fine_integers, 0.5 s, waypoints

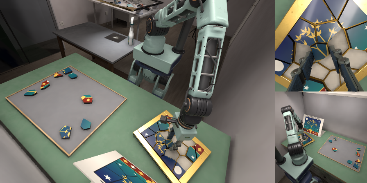R 414 368 41, 0 0 -100, -78 -62 0, 43. Base. Camera 754 327 628, -62 -33 -71, -56 82 11
41409,36773,4118,-28264,13691,18,4255,0,0,0

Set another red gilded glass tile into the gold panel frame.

41483,35923,5640,-28317,13563,15,4258,-10,23,0
